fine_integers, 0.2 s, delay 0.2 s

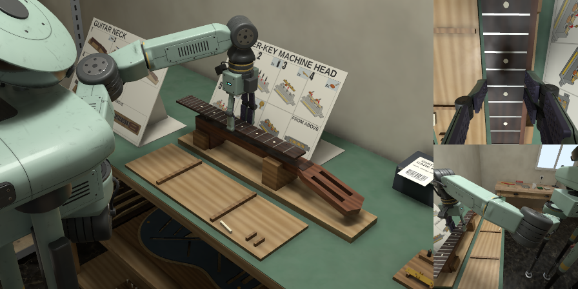R 760 94 1010, -1 -1 -100, 100 1 -1, 51. Base. Camera -161 -802 1718, 58 62 -52, 73 -68 0
76047,9403,101025,-22047,-22373,173,5066,0,0,0

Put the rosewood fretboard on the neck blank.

77528,9985,99743,-22064,-22404,-15,4132,-6,12,1
